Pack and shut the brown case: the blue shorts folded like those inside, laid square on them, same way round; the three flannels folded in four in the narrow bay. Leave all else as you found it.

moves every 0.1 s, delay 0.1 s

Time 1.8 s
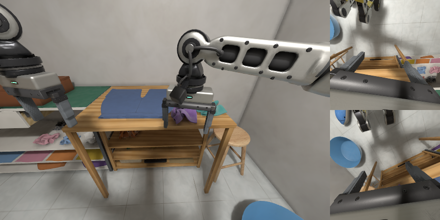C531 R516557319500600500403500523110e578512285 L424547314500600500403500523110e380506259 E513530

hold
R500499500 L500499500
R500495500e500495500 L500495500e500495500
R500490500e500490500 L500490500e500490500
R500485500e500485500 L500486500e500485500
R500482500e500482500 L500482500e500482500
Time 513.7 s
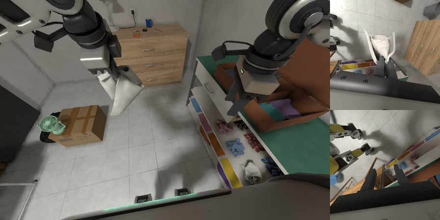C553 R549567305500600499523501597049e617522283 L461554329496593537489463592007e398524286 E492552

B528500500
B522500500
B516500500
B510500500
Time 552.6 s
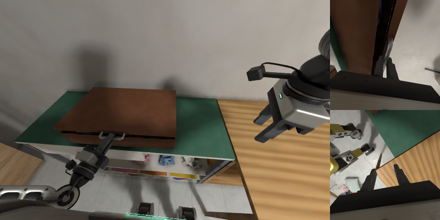C549 R564568291500600499544501590049e625523255 L444608311530510595501400510010e375554252 E505548

L499506499498500500500
L499506499
L499505499498500500500
L499505499
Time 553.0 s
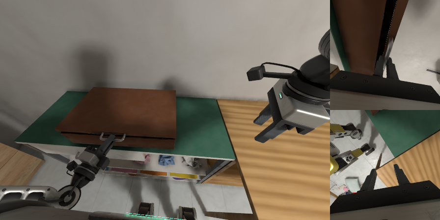C549 R564568291500600499544501590049e625523255 L444610311529512595501401512010e375556252 E505548

L499505499498500500500
L499506499
L499506500499500500500
L499505500499500500500
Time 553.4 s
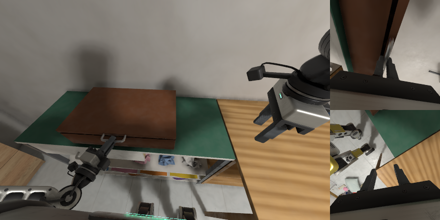C549 R564568291500600499544501590049e625523255 L444613310529514594501401515010e376556252 E505548

L499503500498500500500
L499503500
L499502500
L499502500
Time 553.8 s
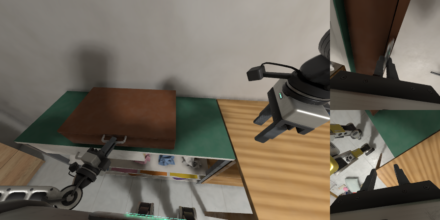C549 R564568291500600499544501590049e625523255 L444615310530516594501401517010e376557252 E505548

L499502500499499500500
hold
hold
L500501500500500500515
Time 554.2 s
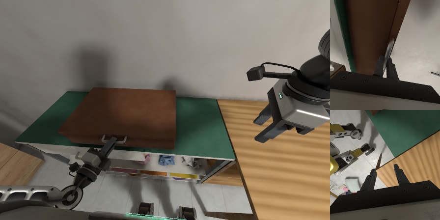C549 R564568292500600500544500590049e625523255 L444615311529516594501401517010e376557252 E505548

L500500500500500500530
hold
L500499499500500500503
L498498493
